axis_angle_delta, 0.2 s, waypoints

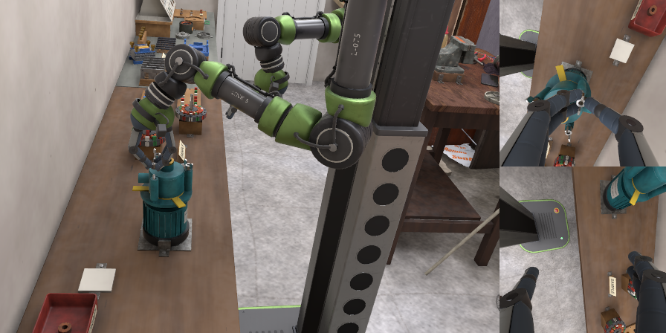R 151 -162 1040, 28 11 -95, 96 -4 28, 126, tips 0 -75 146, 12 74 147, -12 74 147. L 417 62 1039, 0 1 -100, 99 17 0, 4, tips 0 11 145, 12 -8 146, -12 -11 146. Base. Camera 388 1026 1607, -17 -85 -51, -99 14 9

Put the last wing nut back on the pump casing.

right position: 0.0 0.0 0.0; rotation: 0.99 -0.11 0.01 0.1; index: 0.0 0.0 0.0; middle: 0.0 0.0 0.0
left position: 0.0 0.0 -0.2; gripper: 0.0; thumb: 0.0 -1.0 -0.4; index: 0.0 0.7 -0.2; middle: 0.0 0.9 -0.4
base: 0.0 0.0 0.0
